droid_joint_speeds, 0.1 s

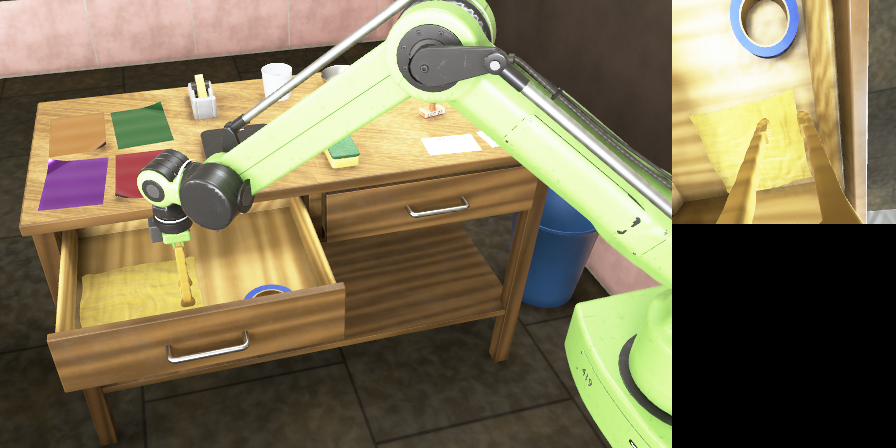R joints 36 56 131 1 89 -36, 740 -510 99, 0 0 -100, 0 100 0, 40. Torso joints 169. Camera 726 498 999, -21 -77 -61, -96 26 1

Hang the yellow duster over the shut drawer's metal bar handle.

[0.00, 0.02, 0.03, 0.00, 0.00, 0.00, 0.58, 0.000]
